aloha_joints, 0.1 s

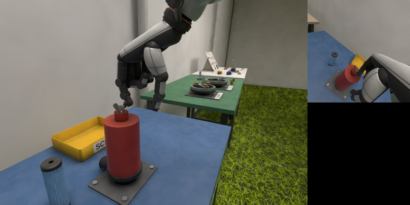R joints 8 -4 116 -1 35 -21, 601 -37 251, 1 0 -100, 100 -3 1, 35, tips 22 25 177, 23 102 177, 9 62 105, -14 57 94, -31 56 85. Torso joints 466. Camera 393 319 383, 41 -86 -31, -90 -43 0
[0.136, -0.068, 2.031, -0.025, 0.617, -0.360, 0.26, 0.022, 0.025, 0.177, 0.023, 0.102, 0.177, 0.009, 0.062, 0.105, -0.014, 0.057, 0.094, -0.031, 0.056, 0.085, 0.466]

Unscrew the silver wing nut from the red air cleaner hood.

[0.134, -0.019, 1.979, -0.040, 0.621, -0.346, 0.26, 0.022, 0.026, 0.177, 0.021, 0.105, 0.177, 0.010, 0.062, 0.105, -0.014, 0.057, 0.093, -0.030, 0.055, 0.085, 0.466]
